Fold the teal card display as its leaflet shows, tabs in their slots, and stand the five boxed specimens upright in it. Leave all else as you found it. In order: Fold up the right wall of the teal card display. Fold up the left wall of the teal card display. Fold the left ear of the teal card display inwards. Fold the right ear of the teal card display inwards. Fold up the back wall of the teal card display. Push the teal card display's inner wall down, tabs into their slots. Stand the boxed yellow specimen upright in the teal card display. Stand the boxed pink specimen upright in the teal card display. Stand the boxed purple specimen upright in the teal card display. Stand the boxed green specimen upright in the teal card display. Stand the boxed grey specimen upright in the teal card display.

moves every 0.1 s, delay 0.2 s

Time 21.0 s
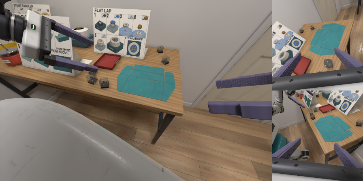C549 R553548290436564543568522570128e623561219 L460548340566561545529534411128e379567283 E529549

hold
R500498500 L500498500
R500494500e500494500 L500494500e500494500
R500489500e500489499 L500489500e500489499
R500484500e500484499 L500484500e500484499
R500480500e500480500 L500480500e500480501
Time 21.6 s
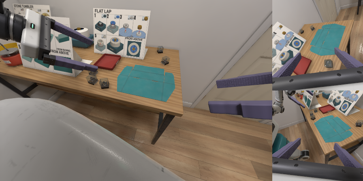C549 R553548290435564542568522570128e623562219 L460548340566560545530534411128e379568283 E529549

R500475500e500476502 L500475500e499476503
R500476500e500477502 L500476500e499476502
R500479500e500479501 L500479500e500479501
R500480500e500480500 L500480500e500481500
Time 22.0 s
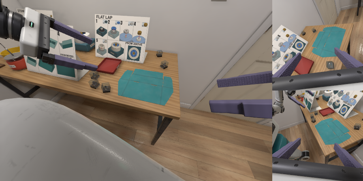C549 R553547290436564543568522570128e623560220 L460546340566561545529534411128e379566284 E529549

R500480500e500480500 L500480500e500480500
R500479500e500480501 L500480500e500480500
R500481500e500481500 L500481500e500481500
R500482500e500482499 L500482500e500482499
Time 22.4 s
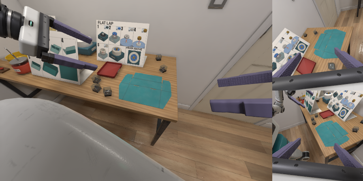C549 R553546290436564543568522570128e623560220 L460546340566561545529534411128e379566284 E529549

R500481500e500481500 L500481500e500481500
R500481500e500481500 L500481500e500482500
R500482500e500482500 L500481500e500482500
R500483500e500482499 L500483500e500482499
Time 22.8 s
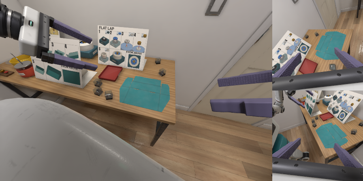C549 R553546290436564543568522570128e623560220 L460546340566561545529534411128e379566284 E529549

R500482500e500482499 L500483500e500482499
R500481500e500481500 L500481500e500482500
R500481500e500481500 L500481500e500481500
R500482500e500482500 L500482500e500482500
